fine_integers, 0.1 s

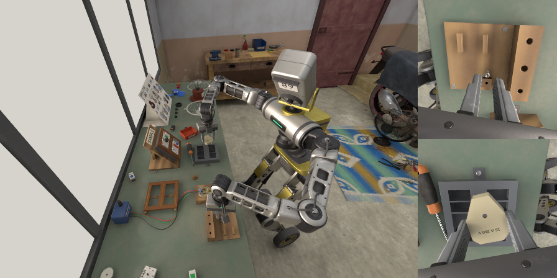R 395 -227 102, 0 -1 -100, -100 5 0, 50. L 496 220 54, 0 0 -100, 90 -43 0, 18. Base. Camera 652 597 808, -23 -74 -63, -94 34 -5
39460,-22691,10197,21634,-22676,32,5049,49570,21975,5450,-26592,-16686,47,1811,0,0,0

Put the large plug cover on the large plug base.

41952,-17070,10197,17411,-26154,60,4049,49559,21978,5453,-26597,-16689,55,1811,-4,0,2
